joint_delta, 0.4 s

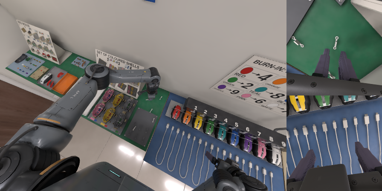R joints -16 -8 28 139 39 -106 -65, 296 -403 147, 34 0 -94, 0 -100 0, 94. L joints 74 17 -99 71 -72 -10 83, 522 105 55, 0 0 -100, 87 50 0, 24. Torso joints 504. Base. Head 25 66. Camera 214 25 794, 37 17 -91, 42 -91 0

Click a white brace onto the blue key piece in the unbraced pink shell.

L468499485467537491465490 B500500500 E499500
